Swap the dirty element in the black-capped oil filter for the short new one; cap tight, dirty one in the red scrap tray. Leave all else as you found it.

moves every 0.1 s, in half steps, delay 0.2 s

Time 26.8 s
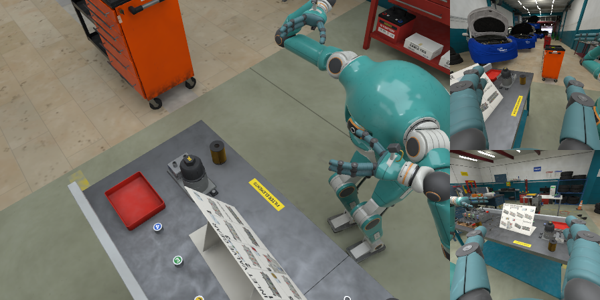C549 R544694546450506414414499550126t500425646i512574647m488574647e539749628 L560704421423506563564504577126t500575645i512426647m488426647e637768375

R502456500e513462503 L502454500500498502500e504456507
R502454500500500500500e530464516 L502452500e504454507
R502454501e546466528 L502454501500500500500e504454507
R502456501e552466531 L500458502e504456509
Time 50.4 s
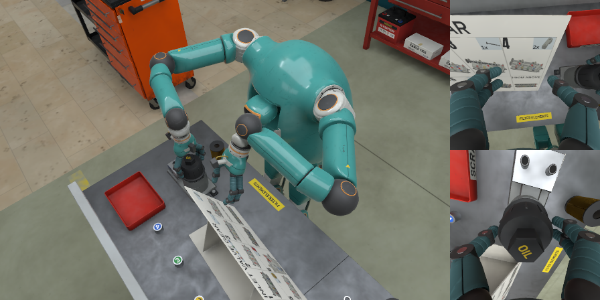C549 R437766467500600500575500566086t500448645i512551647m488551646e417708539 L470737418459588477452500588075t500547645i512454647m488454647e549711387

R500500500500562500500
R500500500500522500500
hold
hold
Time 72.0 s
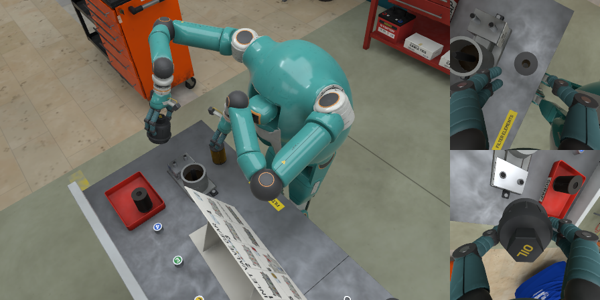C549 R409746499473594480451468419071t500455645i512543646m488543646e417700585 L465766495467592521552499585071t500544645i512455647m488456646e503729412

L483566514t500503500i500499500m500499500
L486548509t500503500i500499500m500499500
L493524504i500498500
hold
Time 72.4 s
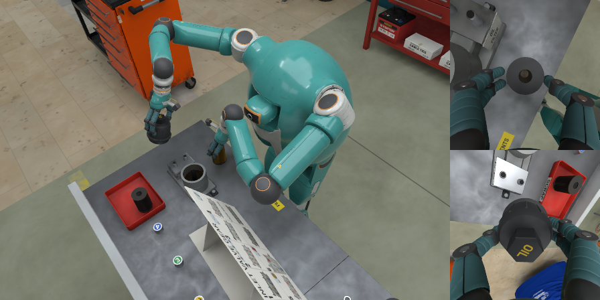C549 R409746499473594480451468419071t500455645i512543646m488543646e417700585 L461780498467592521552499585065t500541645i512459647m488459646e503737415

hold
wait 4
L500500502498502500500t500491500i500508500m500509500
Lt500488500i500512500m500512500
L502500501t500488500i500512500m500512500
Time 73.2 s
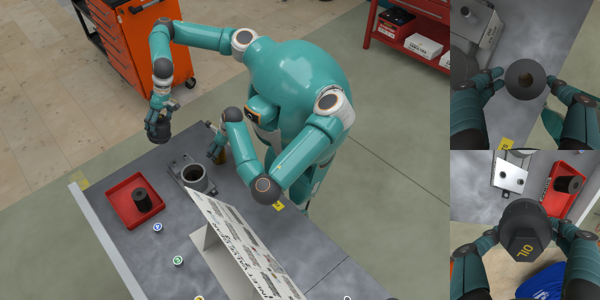C549 R409746499473594480451468419071t500455645i512543646m488543646e417700585 L460782498467592520552500585069t500544645i512457647m488457646e503738415

Lt500496500i500503500m500503500
L500500500t500487497i500508498m500509498
Lt500476493i500517496m500518496
Lt500470490i500523494m500523494
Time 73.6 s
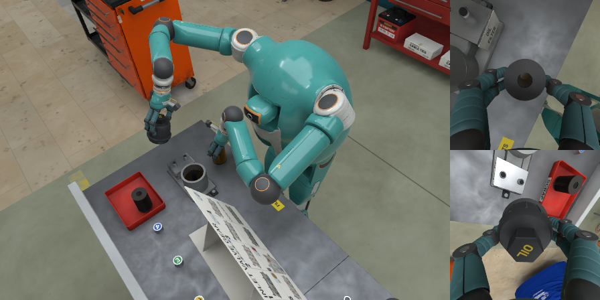C549 R409746499473594480451468419071t500455645i512543646m488543646e417700585 L460782498467592520553500585052t500535646i512466647m488466647e502738416

Li500522494
L500500500502498500500t500470490i500524494m500525494
L500496500t500472491i500523494m500524494
L499482496
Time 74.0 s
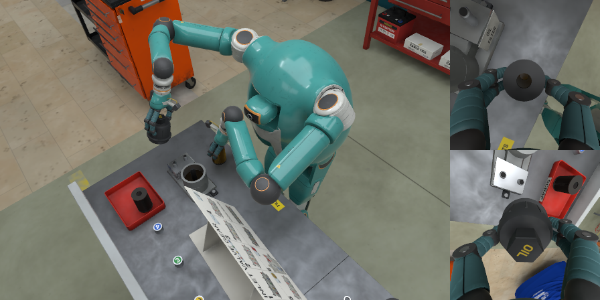C549 R409746499473594480451468419071t500455645i512543646m488543646e417700585 L460782498467592520553500585049t500533645i512467646m488466646e502738416

L496466493t500473491i500522494m500523494
L491448490
L489432488t500474492i500521495
L488414482m500522495
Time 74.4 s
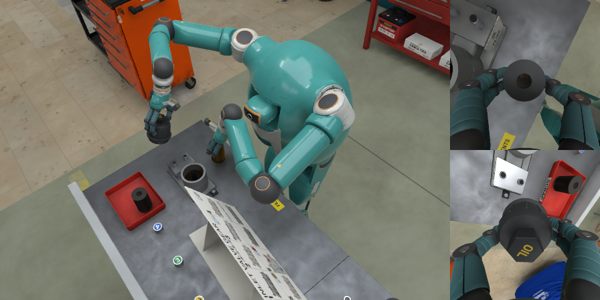C549 R409746499473594480451468419071t500455645i512543646m488543646e417700585 L460777497467592521552499585049t500533645i512467646m488467646e502736415

L484404475500498500500e494446491
L476414467500486500500
L468432458500472500500
L462454449500456500500
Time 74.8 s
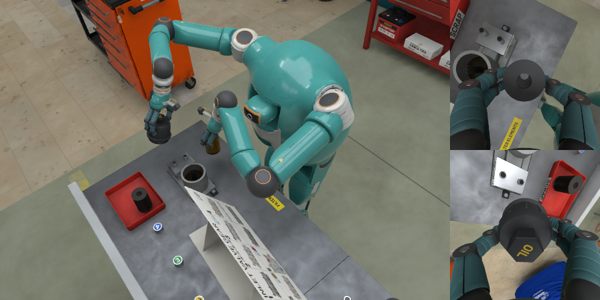C549 R409746499473594480451469419071t500455645i512543646m488543646e416700585 L456756491466592519548499588049t500533645i512467646m488467646e501723413

L460476444500446500500
L457492440498444500500
L452500437498448500500
L454510437500468502500
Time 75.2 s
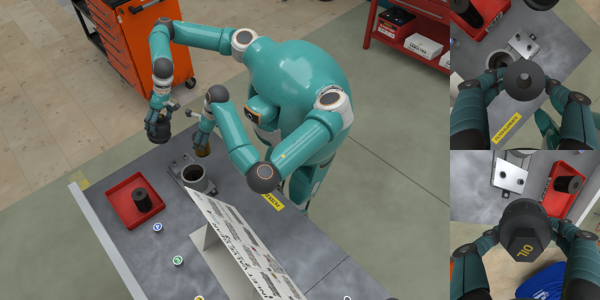C549 R409746499473594480451468419071t500455645i512543646m488543646e417700585 L448749481462592508519499598049t500533645i512467646m488467646e501718412

L460516444
L478512466
L491504490498500500500
hold
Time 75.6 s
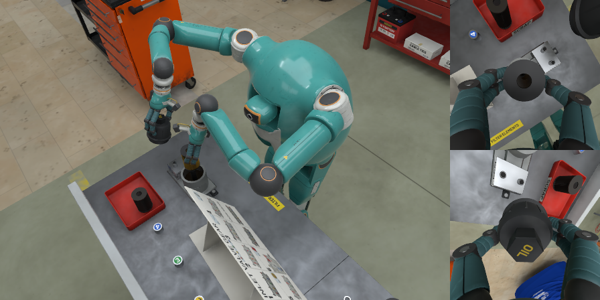C549 R409746499473594480451468419071t500455645i512543646m488543646e417700585 L439752468461592500499499600049t500533645i512467646m488467646e503718409

hold
hold
hold
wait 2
L500502500499500496500
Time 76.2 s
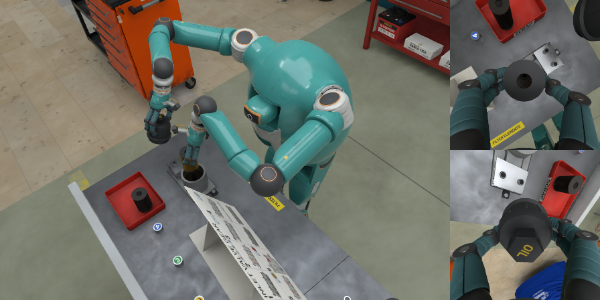C549 R409746499473594480451468419071t500455645i512543646m488543646e417700585 L438752468461592499499500600049t500533645i512467646m488467646e503718409

L500508498499500494500
L500512498
L500514500
L500516502
L500518502
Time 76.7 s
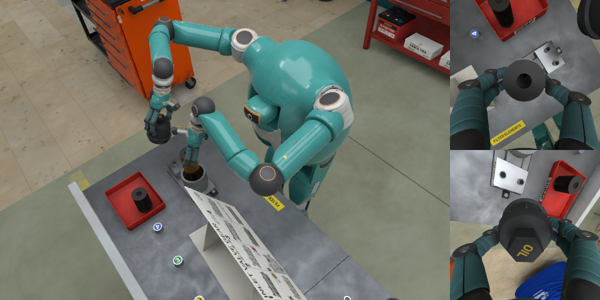C549 R409746499473594480451468419071t500455645i512543646m488543646e417700585 L438753467463593499499501600049t500533645i512467646m488467646e503718410

L500520500
L500522500
L500526500
L500530500
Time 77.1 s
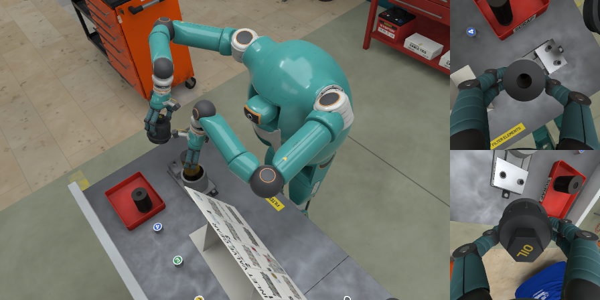C549 R409746499473594480451468419071t500455645i512543646m488543646e417700585 L438757467463593499499501600049t500533645i512467646m488467646e503720409

L502532500
L502532500
L500528500
L500522500
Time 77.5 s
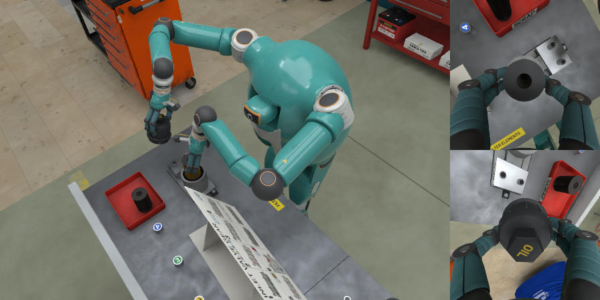C549 R409746499473594480451468419071t500455645i512543646m488543646e417700585 L438764468463593499499501600049t500533645i512467646m488467646e504725409

L500516498
L500512500
hold
hold
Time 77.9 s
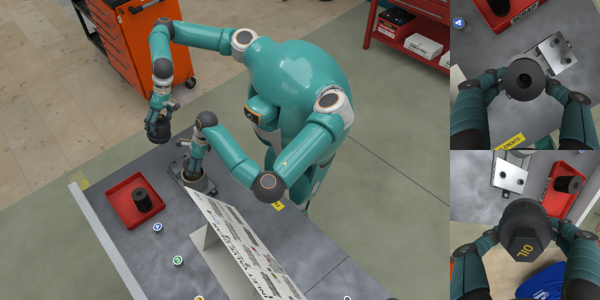C549 R409746499473594480451468419071t500455645i512543646m488543646e417700585 L438769468463593499499501600049t500533645i512467646m488467646e505727409

hold
Lt500487497i500511498m500511498
L500500498500502500500t500499500i500501500m500501500
Lt500501500i500499500m500499500
L500500500t500502500i500497500m500497500
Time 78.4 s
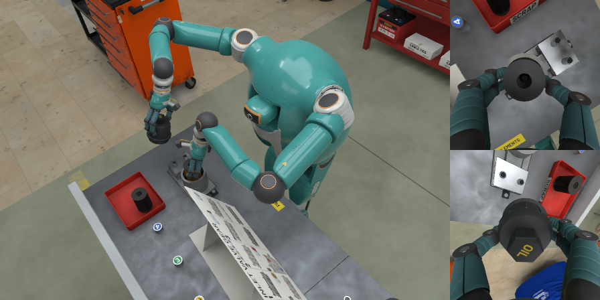C549 R409746499473594480451468419071t500455645i512543646m488543646e417700585 L438769468463593499499501600050t500533645i512467646m488467646e505727409

L504492501t500503500i500496500m500496500
L506482501t500508500i500492500m500492500
L508472500500498500500t500514500i500487500m500488500
L513464501t500511500i500490500
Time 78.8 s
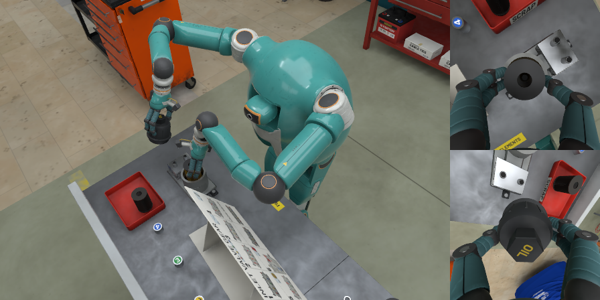C549 R409746499473594480451468419071t500455645i512543646m488543646e417700585 L439768468463593499500501600056t500537645i512463647m488463647e505727409

L516448500
R503498497500498500500 L524434498
R521494475505488497500 L534416486i500499500
R541490447512474491500 L544410467500494500500e525456476
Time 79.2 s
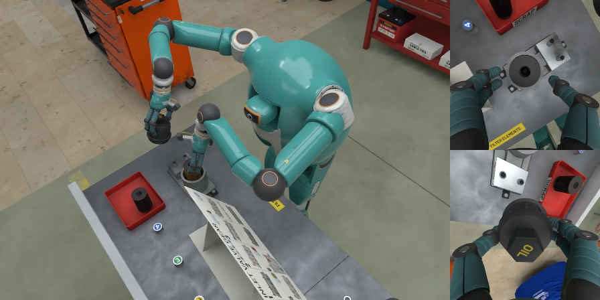C549 R409746499473594480451468419071t500455645i512543646m488543646e417700585 L442759467463593499499501600079t500549645i512453647m488453647e505722408

R558486425520462487500 L551428435500482502500e552458459
R568484414521458485500 L554458405499470506500e583452442
R571482409521456485500 L555476391498466509500
R570488412521456485500 L554486389499466506500
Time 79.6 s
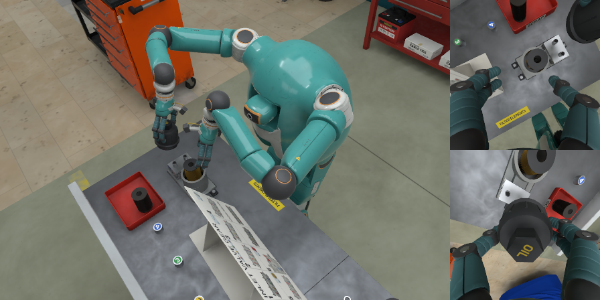C549 R422743485486598487472483406071t500455645i512543646m488543646e414699565 L453741454461592494486501599079t500549645i512453647m488452647e517710399

R564508421519460485500 L552486387499466506500
R551534437516468488500 L548488390497468507500
R529556465507482494500 L543490402497472505500
R510568489 L537490420497476505500
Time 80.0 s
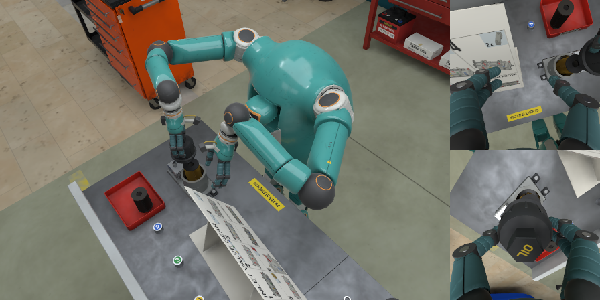C549 R436745468499600500500500400071t500455645i512543646m488543646e418700540 L465738429459589483462500592079t500549645i512453647m488452647e540707389

R499562502 L521494456499486502500
R499546502500500500500 L507498486
R500534500
R500526500
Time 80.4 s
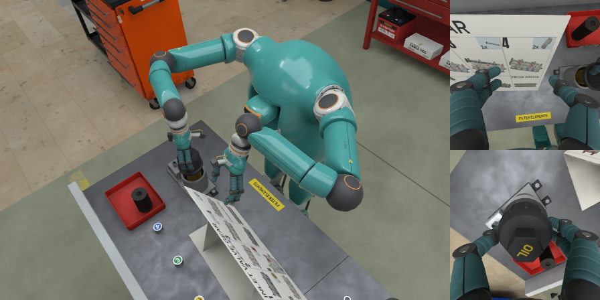C549 R437758467500600500503500400071t500455645i512543646m488543646e418707539 L470737418459588478452500588079t500549645i512453647m488452646e551706387

R500512500
hold
R500500500
hold
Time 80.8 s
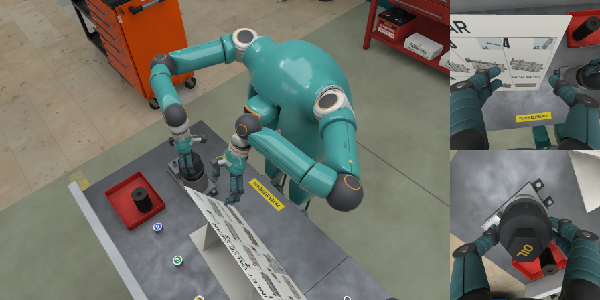C549 R437762467500600500503500400071t500455645i512543646m488543646e418709539 L470737418459588477452500588079t500549645i512453647m488452646e551706387

hold
hold
R502500501
R502504501
R500508500
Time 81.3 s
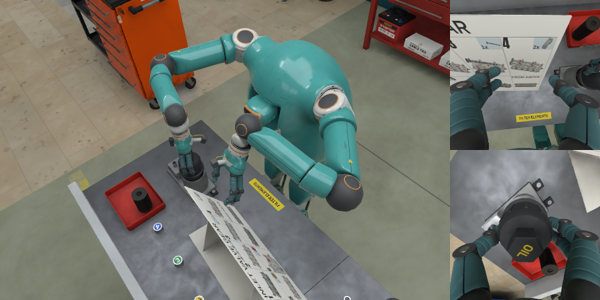C549 R437762467500600500503500400071t500455645i512543646m488543646e418709539 L470737418459588477452500588079t500549645i512453647m488452646e551706387

R500510500
R500510500
R500510500
R500508500
